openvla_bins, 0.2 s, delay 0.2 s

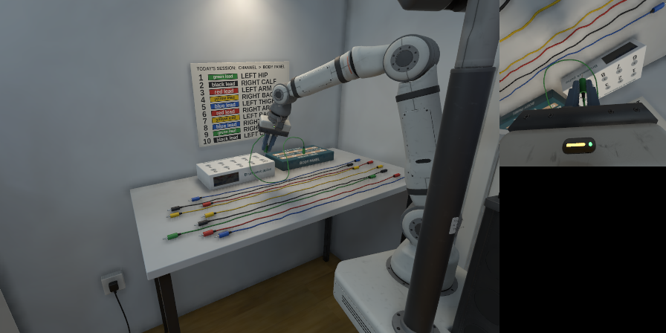R 66 -74 1013, -24 76 60, -97 -16 -19, 12. Base. Camera 427, -4 -95 -32

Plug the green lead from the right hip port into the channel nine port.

115 120 148 151 115 114 0 128 128 128
